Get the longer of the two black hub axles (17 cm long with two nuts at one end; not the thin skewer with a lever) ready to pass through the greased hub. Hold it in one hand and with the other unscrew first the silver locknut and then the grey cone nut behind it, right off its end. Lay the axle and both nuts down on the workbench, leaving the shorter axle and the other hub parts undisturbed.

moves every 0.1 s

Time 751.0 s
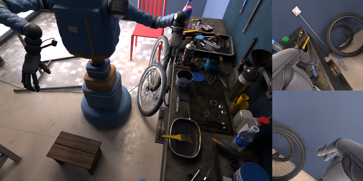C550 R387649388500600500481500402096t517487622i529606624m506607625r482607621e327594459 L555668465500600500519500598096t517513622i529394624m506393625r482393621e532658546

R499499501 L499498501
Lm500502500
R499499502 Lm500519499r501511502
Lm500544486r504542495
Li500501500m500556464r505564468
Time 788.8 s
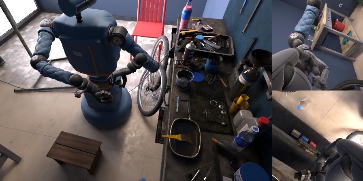C550 R467692394599500484501600508000t515537606i524553609m506545563r486543556e355666442 L471687413477582447594532508015t517476607i526432609m506456575r487460567e530709484

R499500501491498499500 L502476505504496499500
R499501501488497499500 L501477501506494499500
R498501502486496499500 L500480497508494499500
R498502502484496499500 L500483494508494499500
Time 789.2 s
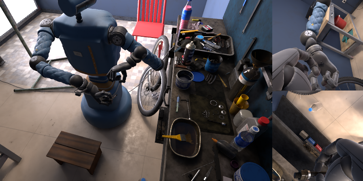C550 R467693394599496490503599489000t515537606i524553609m506545563r486543556e353668442 L471678413482587454594529519015t517476607i526432609m506456575r487460567e537698478

R499502501483495499500 L500486494508494498500
R499501501482495499500 L499487494508493498500
R499502502482495499500t508515492i499482485 L498488493508493499500
R499502502482495498500 L499489493508494499500
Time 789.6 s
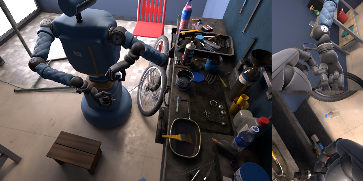C550 R467694394600493498505594466000t515537606i524553609m506545563r486543556e350670442 L471674410488592463592524531015t517476607i526432609m506456575r487460567e542684472

R499502502482495498500 L499490493507494499500
R499502501482495499500 L498491493507494499500e507466494
R499501502483496499500 L497492492508494499500e506466494
R498501501483496499500 L498494492507493499500e500477490
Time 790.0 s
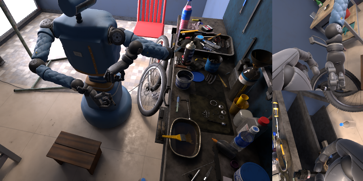C550 R467696395599492509512579440000t515537606i524553609m506545563r486543556e349674443 L471671406493597475588517544015t517476607i526432609m506456575r487460567e546668470

R498501502483495499500 L497495492507493499500e492497480
R499502502483495499500 L495497491508494499500e486508472
R500502502483495499500 L494500490508494499500
R499500502483496498500 L493502490507494498500
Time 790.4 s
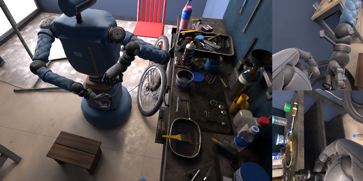C550 R467698395598494518518561423000t516537607i524552609m506545563r486543556e348677444 L470671402497599487584510554015t517476607i526432609m506456575r487460567e541669460

R499500503485496498500 L492503490507494498500
R499500502487497499500 L492505491506495499500
R500499503490497500500 L492506492505496499500
R500499503493498500500 L493506493504496499500
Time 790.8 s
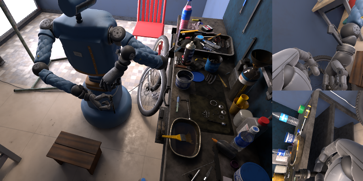C550 R467698395597496524523546414000t516537607i524552609m506545563r486543556e349683445 L466674397499600496579503561015t517476607i526432609m506456575r487460567e535671452

R499499503496499500500 L494504494503497499500
L496503496502498499500
L497501499501499500500
hold
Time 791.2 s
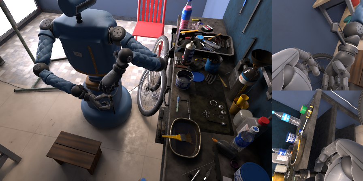C550 R467699395597497524523544413000t516537607i524552609m506545563r486543556e349685446 L465676396500600500578500563015t517476607i526432609m506456575r487460567e533672449

hold
hold
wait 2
R500497504
R500496504t508516493i499482484
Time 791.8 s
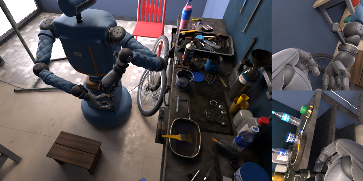C550 R467698395597497524523544413000t516537607i524552609m506545563r486543556e349684446 L465676396500600499578501563015t517476607i526432609m506456575r487460567e533672449

hold
hold
hold
Lt500502503i500497504m500500503
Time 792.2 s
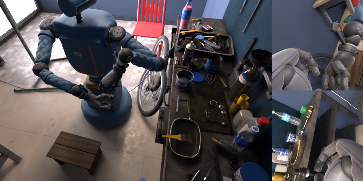C550 R467698395597497524523544413000t517537607i524553609m506545563r486543556e349684446 L465676396500600499578501563015t517476607i526432609m506456575r487460567e533672449

Lt500510512i501486513m500497519
Lt500524516i502472515m500477540
Lt500531512i503467509m500452545
Lt500528504i502479503m500442531
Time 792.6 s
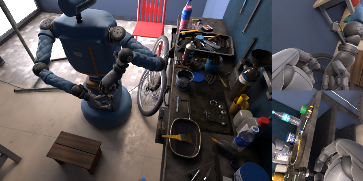C550 R467698395597497524523544413000t517537607i524553609m506545563r486543556e349684446 L465676396500600499578501563072t517502624i528400625m506427620r487460567e533672449

Lm500458512
Li500497499m500477500
hold
Lm500496499
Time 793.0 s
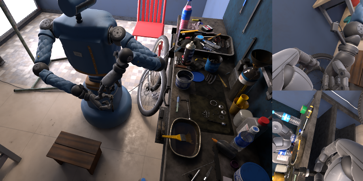C550 R467698395597497524523544413000t517537607i524553609m506545563r486543556e349684446 L465676396500600499578501563096t517513622i529397625m506393624r487460567e533672449

hold
hold
hold
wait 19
Rt507516493i499481483
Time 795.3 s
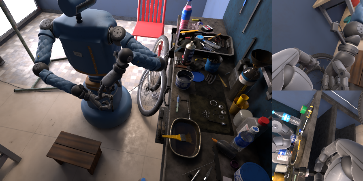C550 R467698395597497524523544413000t517537607i524553609m506545563r486543556e349684446 L465676396500600499578501563096t517513622i529397624m506393624r487460567e533672449

hold
hold
hold
hold
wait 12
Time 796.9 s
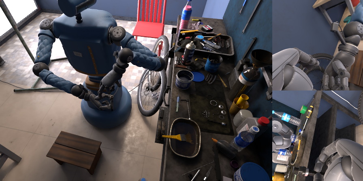C550 R467698395597497524523544413000t518536607i524553609m506545563r486543556e349684446 L465676396500600499578501563096t517513622i529396624m506393624r487460567e533672449

L500499501501521500500t500491502i500502501m500503500
L501500501501543499500t500486502i499508501m500509500
L500500500500551500500t500483501i499511500m500512500
L499499501500552500500t500487500i499511500m500512500e476494475
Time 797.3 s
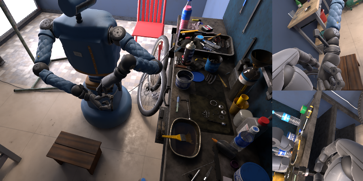C550 R467698395597497524523544413000t518536607i524553609m506545563r486543556e349684446 L466676396500600501599500516082t517500624i528404625m506401624r487460567e527674443

L500499501500552500500t500490500i499509499m500512500e481479477
L501499501499550500500t500488500i499511500m500512500e483472479
L500500501499541500500t500485500i499511500m500512500e484475483
L500499501500532500500t500486500i499512500m500512500e485480487
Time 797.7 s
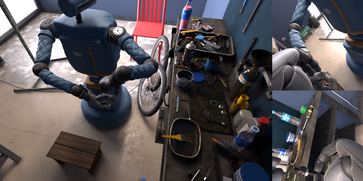C550 R467698395597497524523544413000t518536607i524553609m506545563r486543556e349684446 L466677395500600500584500446054t517486624i527417625m506415624r487460567e520664434

L499499501500528500500t500490500i499512500m500512500e487478489
L499499501499527500500t500499500i499511500m500512500e490471492
L499499501499526500500t500499500i500505500m500505500e491463494
L499499501500526500500t500498500i500503500m500505500e488459495
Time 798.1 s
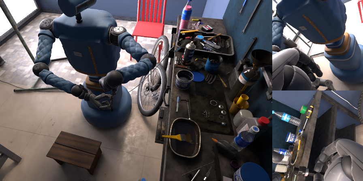C550 R467698395597497524523544413000t518536607i524553609m506545563r486543556e349684446 L466677395500600500554500416033t517479624i526429625m506429624r487460567e516651431

L500500501500526500500t500496499i500502499m500501499r500500499e485460496
L500500501499527500500t500500499i500501500m500501500r500500499e482460497
L500500501499529499500t500497500i500502500m500501500e478461498
L500500501500531499500t501492498i500504499m500504499r500500498e473463499
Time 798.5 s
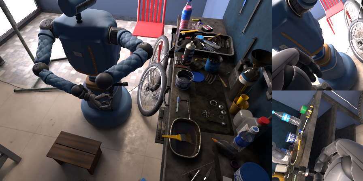C550 R467698395597497524523544413000t518536607i524553609m506545563r486543556e349684446 L466677395500600500515500401030t517476623i526431625m506430624r487460566e509633431

L500500501500534500500t501485497i499508498m500507498r500500497e472467499
L500501501500541500500t500502500i500499500m500500501r500500501e471470500
L499500501500543500500m500498501e476476502
L499503502500527500500
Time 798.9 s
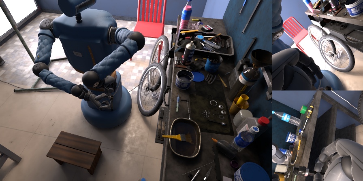C550 R467698395597497524523544413000t518536607i524553609m506545563r486543556e349684446 L466677395500600500465500406018t518469622i525435624m506433624r487460565e499619432

L500509501500509500500
L500513501m500499500
L499514502
L499512502e496504496
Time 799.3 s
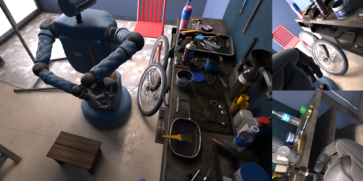C550 R467698395597497524523544413000t518536607i524553609m506545563r486543556e349683446 L466682395500600501450500413028t517476623i526431624m506431624r487460567e499621430

L499509502e496503497
Rt505515493i499481482 L499504502
hold
hold
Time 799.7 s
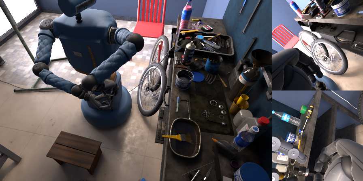C550 R467698395597497524523544413000t518536607i524552609m506545563r486543556e349683446 L466686395500600500451500413028t517476623i526431624m506431624r487460567e499622430

hold
L499498501
Lt500498500i500503500m500503500
Lt500492500i500504500m500505500
Lt500491500i500504500
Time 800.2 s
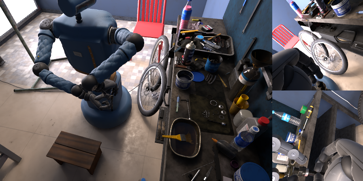C550 R467698395597497524523544413000t518536607i524552609m506545563r486543556e349683446 L466686395500600500451500413022t517472623i525434624m506434624r487460567e498622430

L499498502499501499500t500497500i500504500m500505500
L499498502499495499500t500498500i500504500m500505500
L500498502500475500500t500502500i500504500e507512497
L500499502500455501500t500497500i500501500m500501500
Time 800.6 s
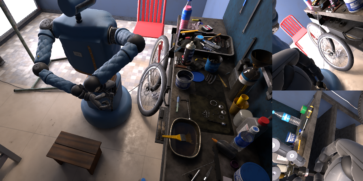C550 R467698395597497524523544413000t518536607i524552609m506545563r486543556e349683446 L466686395500600500474500403015t517470623i525438624m506439624r487460567e500623430

L500499501500447500500t501487497i500505499m500505498r500500498e523518503
L500498502500446500500t502478493i499509497m500509496r500500497e531521507
L500498503500446500500t503477491i499511496m500510495e537522513
L499498503500446500500t503487496i499509497m500505498r500500497e539519519
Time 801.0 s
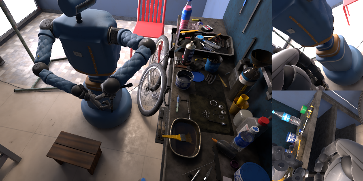C550 R467698396597497525523544413000t517536607i524552609m506545563r486543556e349683446 L466686395501600500554500416005t516463622i525439624m506444622r487460564e514631434

L499498503500446500500t503490497m500502499r500500497
L499498503499446500500t503491497m500501500
L499498503499446500500t503491497i499506498r500500497
L498498503499447501500t502493498m500500501
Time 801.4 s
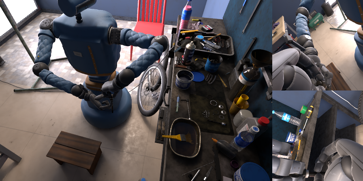C550 R467698395597497524523544413000t517536607i524552609m506545563r486543556e349684446 L466686395501600500596499473007t516464622i525439624m506444623r487460561e531636448

L498499502499452501500t502494498i500505498r500500497
L498499502500457500500r500499497
L498498502500460500500t502495499i500505499m500499500e512502519
L498498502499462500500
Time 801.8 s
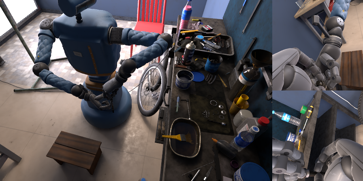C550 R467698395597497524523544413000t517536607i524552609m506545563r486543556e349684446 L466686395500600501588499547008t516465623i525439624m506443624r487459557e540639460

L497498503499464500500r500499499
L498499502499464500500i499506498m500501499r500498499e503506503
L498499501500463500500e500506497
L498499501500462500500t502495499i500505499m500501500
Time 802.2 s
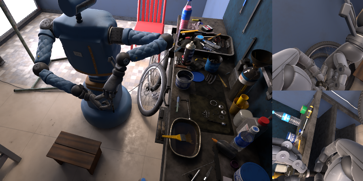C550 R467698395597497524523544413000t517537607i524552609m506545563r486543556e349684446 L466686396500600500556500583008t516465623i525439624m506443623r486457556e542642462

L498498501500461500500r500500501e490494485
L498498501500459500500
L498499501500456499500t502495499i500504499r500501501
L498499501500453499500t502497499i500503499m500499500r500501501e469474468
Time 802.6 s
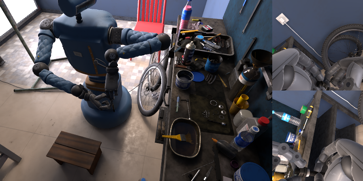C550 R467698395597497524523544413000t517537607i524552609m506545563r486543556e349684446 L465686395500600500488500599008t517466623i525439625m506443623r486457557e536637455

L498499501500450499500t502498499i500502499r500501502
L499498500500447499500t501499500m500498501r500501503e457475465
L499499500500446499500t501498500r500501504
L499499501500445499500t501495499i500504499m500501500r500501502e452480472
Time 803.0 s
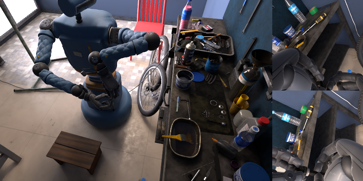C550 R467698395597496524523544413000t517536607i524552609m506545563r486543556e349684446 L465686395500600500420500560010t517467624i525439624m506441624r487459561e520627440

L499499501500445499500t501493498r500500499e453478479
L499498501500445499500e458480485
L499498501501449500500t501496499e464487488
L499498502501469500500
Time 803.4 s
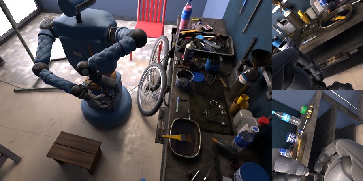C550 R467698395597496524523544413000t517536607i524552609m506545563r486543556e349684446 L465686395500600500400500493009t517466623i525439625m506442624r487459559e502618434

L499498502500490500500r500500501
Li500503499
L499498501500500500500t501497499
Lr500500501
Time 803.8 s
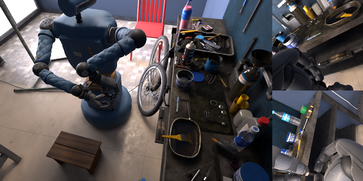C550 R467698395597497524523544413000t517536607i524552609m506545563r486543556e349683446 L465686395500600500401500484009t517466623i525439625m506442624r487459560e501618433

Lt501498500m500500499
Lt500499500i500501500m500499500
Lt500501500i500499500r500500499
Li500498500m500499501
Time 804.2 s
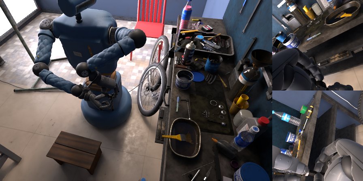C550 R467698395597497524523544413000t517536607i524552609m506545563r486543556e349684446 L465686395500600500401500484011t517467623i525438625m506441624r487459560e501618433

L499498502500504500500t500502500i500498500m500498500
L499499502500523500500t500503500i500497500m500497500
L499499502500543500500t500505500i500495500m500493500r500500501e518497511
L499498502500552500500t500505500r500501504
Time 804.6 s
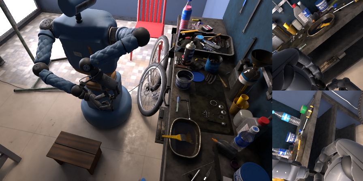C550 R467698395597497524523544413000t517536607i524552609m506545563r486543556e349684446 L465686395500600500404500529019t517470623i525434625m506437624r487459560e506617436

L499498502500554500500i500498500m500495501r500501505
L499499502500554500500r500501505
L499498502500554500500
L499498502500553500500r500500502
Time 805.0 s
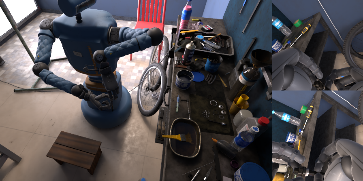C550 R467698395597497524523544413000t517536607i524552609m506545563r486543556e349683446 L465686395500600501456500590023t517473623i525432625m506433625r487460566e524623446

L500498503500551500500
L500498502500548500500r500500501
L500498501500545500500
L500499501500542500500
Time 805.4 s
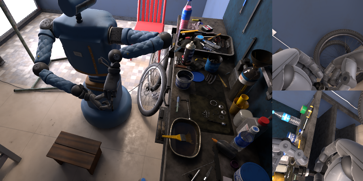C550 R467698395597497524523544413000t517536607i524552609m506545563r486543556e349683446 L465686396501600500527499596024t517473623i525432625m506433625r487460567e539637458

L500499502500540501500
L501499502500538501500
L501498501500537500500
Rt506515494i499481481 L500498501500537499500
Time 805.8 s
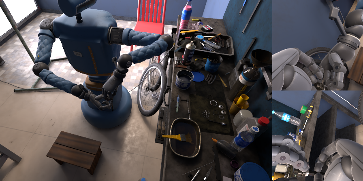C550 R467698395597497524523544413000t517536607i524552609m506545563r486543556e349684446 L466686396500600501575499566024t517473623i525433625m506433625r487460567e542643462

L500499501499538500500e495505488
L500499501500539500500
L500499501500541500500
L499498501500544500500
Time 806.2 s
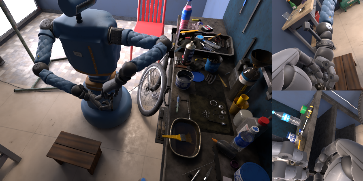C550 R467698395597497524523544413000t518536607i524552609m506545563r486543556e349683446 L466686396500600501599500511024t517473623i525433625m506433625r487460567e539644456

L499499502500549500500
L499499501499553500500
L500499500499554500500e464496463
L500499501500554499500
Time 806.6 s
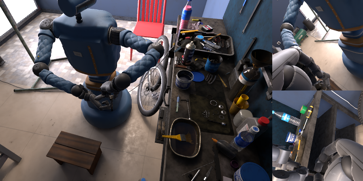C550 R467698395597497524523544413000t518536607i524552609m506545563r486543556e349683446 L466686395500600500583500445024t517473623i525433625m506433625r487460567e527642441

L499498501500555499500e459496468
L499499501500555499500
L499499500499554499500e463490479
L499498501499554499500e464472487
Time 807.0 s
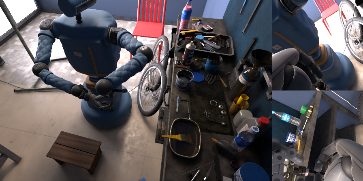C550 R467698395597497524523544413000t518536607i524552609m506545563r486543556e349683446 L466686395499600500505501400024t517473623i525433625m506433625r487460567e511640430

L499497501499554499500e465462495
L500498501499549499500e473469498
L500499501500529499500
hold
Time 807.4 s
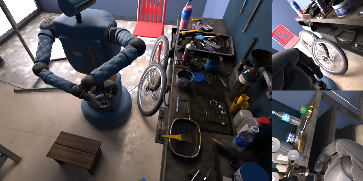C550 R467698395597497524523544413000t518536607i524552609m506545563r486543556e349684446 L466686395501600500451501413024t517473623i525433625m506433625r487460567e501628429

L500498501500501500500
L499498501
hold
Lt500497500i500504500m500504500
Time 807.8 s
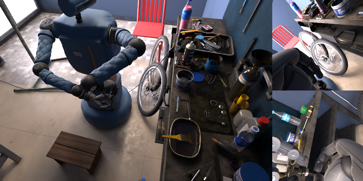C550 R467698395597497524523544413000t518536607i524552609m506545563r486543556e349683446 L466686395501600501450501413024t517473623i525433625m506433625r487460567e501628428

L499498502499500501500t500496500i499506500m500506500
Lt500496500
Rt505515495 Lt500496500i500505499m500504499
L499499501500495500500t500499500i500501499m500501499
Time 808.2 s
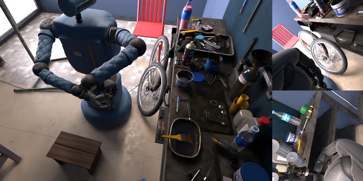C550 R467698395597497524523544413000t518536607i524552609m506545563r486543556e349683446 L466686395500600500450500413014t517469623i525438625m506439625r487460567e501628429

L500499502500475500500t500496499i500504499m500503499r500500499e501501500
L501499502499455500500t501490497i499506498m500506498r500500497
L501498502500447500500t502484495i499509498m500508497e518505507
L500498502500446501500t502485495r500500497
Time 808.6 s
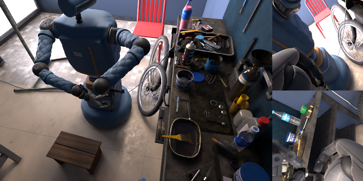C550 R467698395597497525523544413000t518536608i524552609m506545563r486543556e349683446 L466686395500600499515499401006t516465622i525439624m506446622r487460564e507629431

L499498502500446501500i499509498r500500497e534515514
L499498503500446500500t502489497m500501500r500500497e539520519
L500498503500446500500t503492498i499508498m500500501r500500497e541521524
L499498503500446501500t503494499i499507498m500498502r500500497
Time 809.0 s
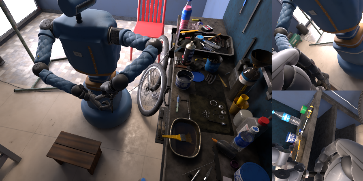C550 R467698395597497524523544413000t517536608i524552609m506545563r486543556e349683446 L466686395500600499583499445005t516465623i525440625m506447622r487460560e523635440

L499498503500446501500t503496499i500505498m500497501
L499498503500447500500t502498499m500497501r500499498e530506534
L499498502500452500500t502498500i500503499
L498499502499457501500t502499500m500498501r500499501
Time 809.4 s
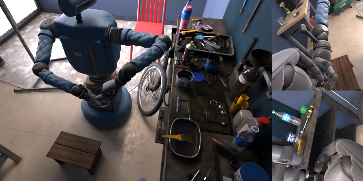C550 R467698396597497524523544413000t517536607i524552609m506545563r486543556e349683446 L466686396500600500598500518009t516468623i525441624m506444623r487459558e537639455

L498499502499460501500r500500502e513504520
L498498503500462500500i500502500r500500503
L498498503500464500500r500500503
L498499502500464499500t501499499e503504503
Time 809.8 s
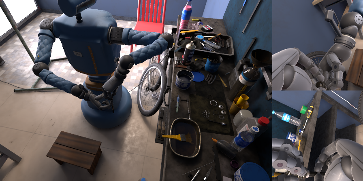C550 R467698395597497524523544413000t517536607i524552609m506545563r486543556e349684446 L465686396499600500577501564010t517468624i525440625m506443624r487459561e542641463

L499499501499463499500i500501499r500500502
L499499501499463499500m500499500r500501502e497502492
L498498501500461499500t500497499
L498499501500457499500t501493499i500503499m500502499r500501500
